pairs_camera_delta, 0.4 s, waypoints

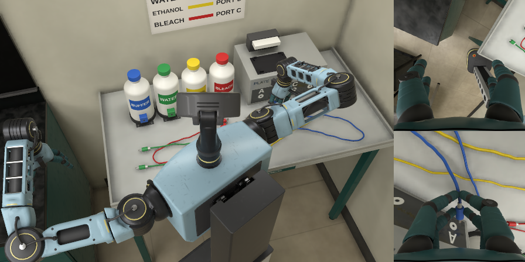R 356 -117 1634, 2 60 80, -66 61 -44, 0, tips 19 -8 131, 19 7 131, -19 14 130, -19 -13 130. L -470 133 1190, 4 61 79, 79 -51 35, 112, tips 19 66 131, 19 -66 131, -19 -66 131, -19 66 131. Base. Camera 1325, -4 -61 -79

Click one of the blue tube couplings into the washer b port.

R: position x=+25 y=-3 z=+28 rotation rx=+1.6 ry=+18.5 rz=+25.2 thumb thumb_x=+0 thumb_y=+33 thumb_z=-25 index index_x=+0 index_y=-44 index_z=-40 middle middle_x=+0 middle_y=-43 middle_z=-34 ring ring_x=+0 ring_y=+42 ring_z=-34 | L: position x=+0 y=+0 z=+0 rotation rx=-0.1 ry=+0.0 rz=+0.0 | base forward=+0 left=+0 turn_left=+0.0
